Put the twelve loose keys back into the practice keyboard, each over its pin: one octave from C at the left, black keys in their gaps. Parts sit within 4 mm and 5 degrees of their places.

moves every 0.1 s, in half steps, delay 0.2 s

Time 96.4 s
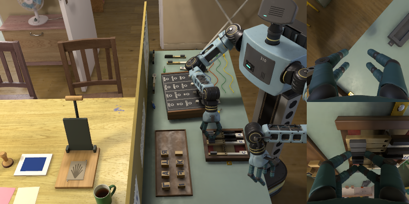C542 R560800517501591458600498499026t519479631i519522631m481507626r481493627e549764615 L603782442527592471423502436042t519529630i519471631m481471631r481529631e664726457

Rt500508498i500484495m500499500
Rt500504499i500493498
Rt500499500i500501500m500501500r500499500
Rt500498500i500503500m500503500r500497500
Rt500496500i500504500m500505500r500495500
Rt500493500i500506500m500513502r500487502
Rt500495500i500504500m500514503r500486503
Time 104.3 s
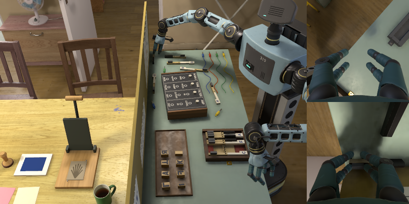C542 R493808728473596501497500400005t519487629i519508628m481521631r481479631e567725689 L602782442527592470423502436042t519529630i519471631m481471631r481529631e664727457

R502460499t500494502i500512504m500496499r500505500
R502464499t500494503m500495500
R504476499r500507500
Rm500493499r500508499
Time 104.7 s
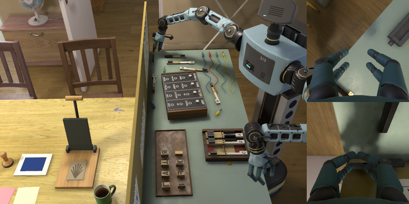C542 R493803728473596501497500400008t519486629i519509628m481522631r481478632e568723690 L602782442527592470423502436042t519529630i519471631m481471631r481529631e664727457

Rm500491498r500509499
R502496499m500490498r500509498
Rm500489498r500510498
Rm500488497r500510497
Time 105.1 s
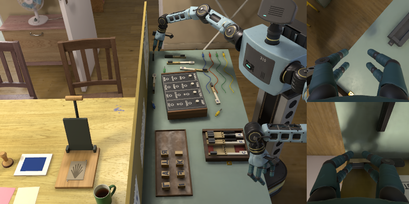C542 R493801728473596501497500400018t519483631i519517631m481522632r481479633e569721690 L602782442527592470423502436042t519529630i519471631m481471631r481529631e664727457

R502496499t500501499m500491497r500509497
R502488499t500505498i500495498m500488496r500512496
R503478493t500507497i500490496m500484494r500516494
R505462475500496500500t500509497i500487495m500480492r500520492
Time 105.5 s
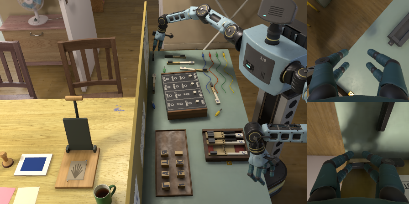C542 R493801728473596501497500400017t519484631i519517631m481522633r481479633e569721690 L602782442527592470423502436042t519529630i519471631m481471631r481529631e664727457

R509446450500492500500
R513436413500484500500t500503499m500480493r500519493
R517434379498476501500t500492503i500510504m500493498r500506499
R521446350498470501500m500492498
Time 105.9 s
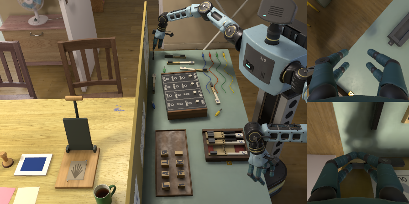C542 R493796724473596500499500400000t519492628i519506627m481522632r481480632e572718691 L602782442527592470423502436042t519529630i519471631m481471631r481529631e664727457

R526460332498466501500m500490498r500508498
R529478323497464499500t500498501i500504502m500489498r500510498
R530488320497464499500m500488497r500511497e517460493
R532496320497464499500m500487496r500512496
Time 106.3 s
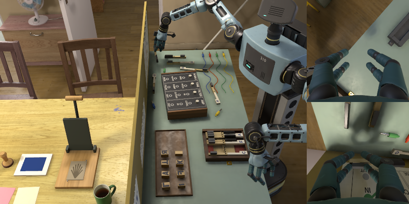C542 R496787701472596497515501401014t519485631i519515630m481522632r481478633e581707693 L602782442527592470423502436042t519529630i519471631m481471631r481529631e664727457

R535498321497464499500m500486496r500513496
R537498320497464499500m500485496r500514496
R540500320497464499500m500484495r500515495
R541500322497464499500m500483494r500516495
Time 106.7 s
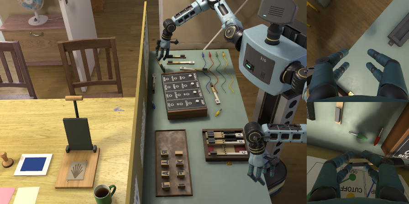C542 R501787673474596492533501406015t519484631i519516631m481521633r481479632e583701692 L602782442527592470423502436042t519529630i519471631m481471631r481529631e664727457

R544500323499464498500m500482494r500517495
R544500323497464499500m500481493r500518494
R546500323497464499500m500480493r500519494
R548498325497464499500m500479492r500520493
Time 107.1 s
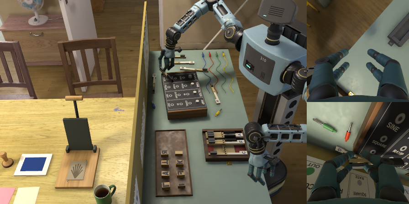C542 R508787641477596486553500415015t519484631i519516631m481521633r481479632e577704691 L602782442527592470423502436042t519529630i519471631m481471631r481529631e664727457

R549498326497464499500m500478492r500521492
R550498328497464499500m500477491r500522492
R553498329497464499500r500523491
R554498330497466499500m500476490r500524491
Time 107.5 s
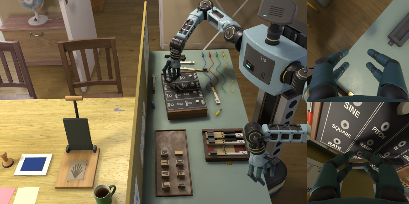C542 R515787614481596482568500427015t519484631i519516631m481521632r481479632e566720688 L602782442527592470423502436042t519529630i519471631m481471631r481529631e664727457

R555496329498466501500m500475490r500525490
R560498329498464501500m500474489r500526490e425626362
R561498327498464501500m500473489r500527489
R564498328497464499500m500472488
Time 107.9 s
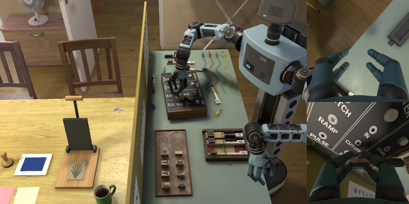C542 R523787587485596478581499441015t519484631i519516631m481521632r481479632e553746672 L602782442527592470423502436042t519529630i519471631m481471631r481529631e664726457

R565496330497464499500m500472487r500528488
R569496332497464499500m500471487r500529487
R570496333498464501500m500470486r500530487
R571498335498464501500m500469486r500531486
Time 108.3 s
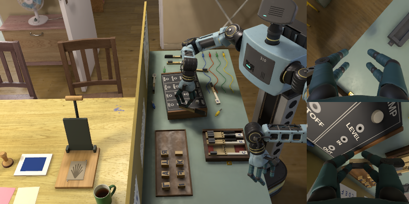C542 R533787560490596475591499458015t519484631i519516631m481521632r481479632e544757646 L603782442527592470423502436042t519529630i519471631m481471631r481529631e664726457

R573500337498466501500m500469485r500532485
R575500337499466498500m500468485
R577502339497466499500m500467484r500533484
R577510343497466499500m500466483r500534483
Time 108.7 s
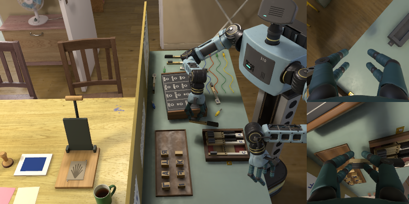C542 R542787537494596474596499473015t519484631i519516631m481520632r481479632e543758627 L603782442527592470423502436042t519529630i519471631m481471631r481529631e664726457

R574522353497468499500r500535483
R564534377497472499500m500465482r500535482
R551542405497478499500r500536482
R532540440m500464481r500537481
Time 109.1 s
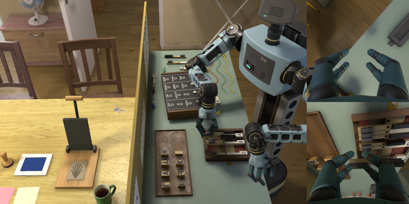C542 R554789512499597474600499491015t519484631i519516631m481520632r481479632e548755603 L603782442527592470423502436042t519529630i519471631m481471631r481529631e664726457

R517532469m500463480r500538480
R507520488
Rm500462479r500539479
Rm500461478r500539478
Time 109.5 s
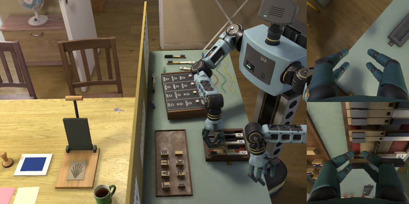C542 R560795502501597474600499499015t519484631i519516631m481520632r481480632e554754592 L603782442527592470423502436042t519529630i519471631m481471631r481529631e664726457

Rr500540478
Rm500460477r500540477
hold
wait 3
R499498506
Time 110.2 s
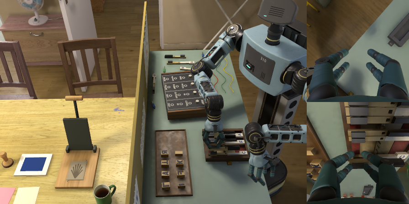C542 R560796501501596473600498499015t519484631i519516631m481520632r481480632e554755592 L603782442527592471423502436042t519529630i519471631m481471631r481529631e664726457

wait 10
R502500503
R503502505
R505506507501500497500
R503510505
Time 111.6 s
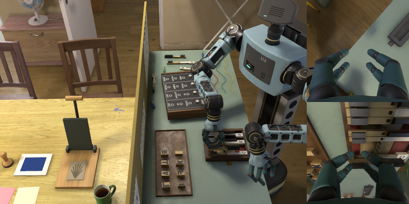C542 R560796502501596473600498499015t519484631i519516631m481520632r481480632e554755592 L603782442527592471423502436042t519529630i519471631m481471631r481529631e664726457

R502512503499500496500
R499514503
R499514503
R499514503
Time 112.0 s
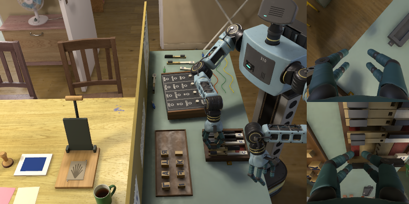C542 R560798502503596473600497499015t519484631i519516631m481520632r481480632e554756592 L603782442527592471423502436042t519529630i519471631m481471631r481529631e664726457

R501514504
R502514503
R502512503
R501512502
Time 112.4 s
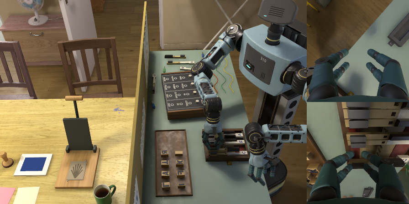C542 R560800502503596473600496499015t519484631i519516631m481520632r481480632e554756593 L603782442527592471423502436042t519529630i519471631m481471631r481529631e664726457

R501512502499500503500
R501512502
R504512502501500504500
hold
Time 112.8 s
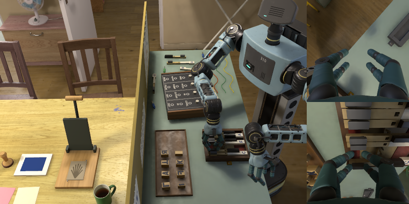C542 R560802502503596473600497499015t519484631i519516631m481520632r481480632e555757593 L603782442527592471423502436042t519529630i519471631m481471631r481529631e664726457

hold
hold
Rt500497500i500503500m500462478r500538478
Rt500486500i500514500m500472483r500528483
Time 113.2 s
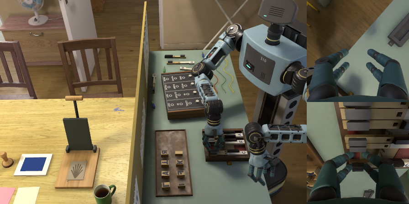C542 R560803502501596473600499499015t519484631i519516631m481520632r481480632e555758593 L603782442527592470423502436042t519529630i519471631m481471631r481529631e664726457

Rt500487500i500513500m500474484r500526484
Rm500475486r500524486
R499498503m500477488r500523488
Rm500478489r500521489
